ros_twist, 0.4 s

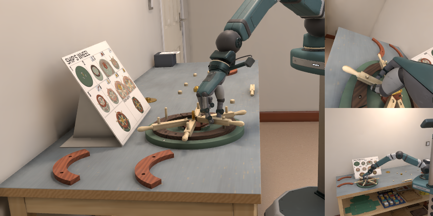R 703 368 56, -6 14 -99, 96 29 -1, 6, tips 15 31 124, 16 59 125, 7 45 63. Base. Camera 1209 1491 417, -29 -92 -25, -95 32 -7

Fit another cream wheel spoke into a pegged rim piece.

twist: {linear: {x: 0.001, y: 0.001, z: -0.019}, angular: {x: 0.00, y: 0.00, z: 0.00}}
gripper: {position: 0.000}
thumb: {thumb_x: 0.000, thumb_y: 0.000, thumb_z: 0.000}
index: {index_x: 0.000, index_y: 0.000, index_z: 0.000}
middle: {middle_x: 0.000, middle_y: 0.000, middle_z: 0.000}
cmd_vel: {linear: {x: 0.000, y: 0.000}, angular: {z: 0.000}}
